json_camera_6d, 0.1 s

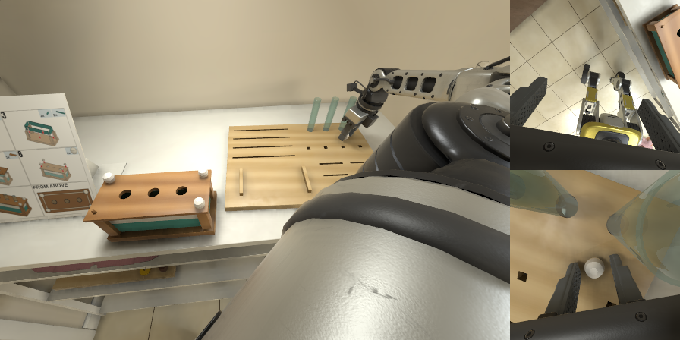R 323 -126 708, -11 54 84, 82 -43 39, 36. L -358 48 60, 0 67 75, 65 -56 51, 110. Base. Head -49 48. Camera 1330, 0 -67 -74
{"right": {"position": [0.323, -0.126, 0.708], "rotation": [-0.567, -0.725, 0.391, 0.816, -0.430, 0.386], "gripper": 0.036}, "left": {"position": [-0.358, 0.048, 0.060], "rotation": [-0.758, -0.486, 0.436, 0.653, -0.565, 0.505], "gripper": 0.110}, "base": [0.000, 0.000, 0.000], "head": [-0.858, 0.840]}

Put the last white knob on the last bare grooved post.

{"right": {"position": [0.323, -0.126, 0.708], "rotation": [-0.566, -0.725, 0.392, 0.817, -0.429, 0.386], "gripper": 0.000}, "left": {"position": [-0.358, 0.048, 0.060], "rotation": [-0.758, -0.486, 0.436, 0.653, -0.565, 0.505], "gripper": 0.110}, "base": [0.000, 0.000, 0.000], "head": [-0.859, 0.840]}
